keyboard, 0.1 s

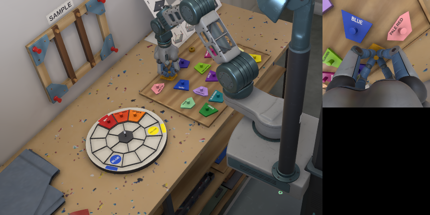R -141 1352 1513, 0 100 0, -76 0 65, 9, tips 0 -14 156, 14 0 156, 0 14 155, -14 0 156. Base. Camera 1388, -9 72 69, 99 13 0

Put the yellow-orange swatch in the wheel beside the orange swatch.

> r10 s1 x9
